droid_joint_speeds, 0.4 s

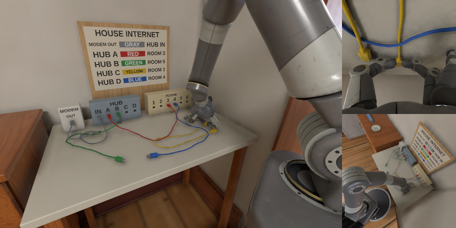R joints -9 29 -35 124 -39 25 12, 465 -302 826, 1 -51 -86, 98 -15 10, 9, tips 0 -18 156, 30 120 161, 0 15 159, -30 108 170. Torso joints 661. Base. Camera 164 402 1223, 55 -72 -42, -79 -61 1

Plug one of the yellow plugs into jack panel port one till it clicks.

[-0.01, -0.11, -0.01, -0.01, -0.03, 0.12, -0.09, 1.00, 0.000, -0.008, 0.005, 0.000, -0.011, 0.007, 0.000, 0.010, 0.009, 0.000, -0.016, 0.008, 0.000, 0.000, 0.000, 0.000]
